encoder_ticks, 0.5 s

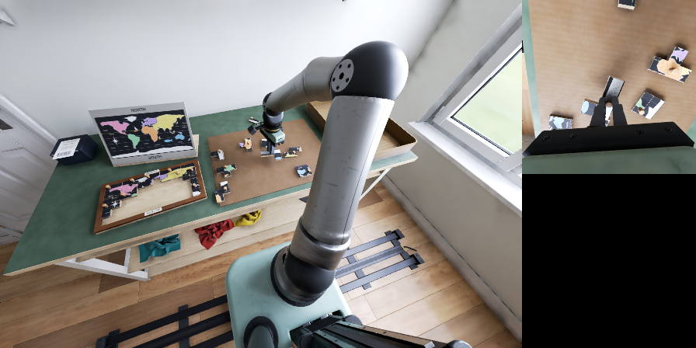R joints 37 28 35 109 -21 49 -97, 513 -76 71, 0 0 -100, 97 26 0, 11. Torso joints 469. Base. Camera 3 128 631, 57 -18 -80, -30 -95 0
2471,2363,2446,3288,1814,2609,950,11,469,0,0,2048

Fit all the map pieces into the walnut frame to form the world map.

2375,2318,2406,3317,1864,2606,1231,0,469,0,0,2048
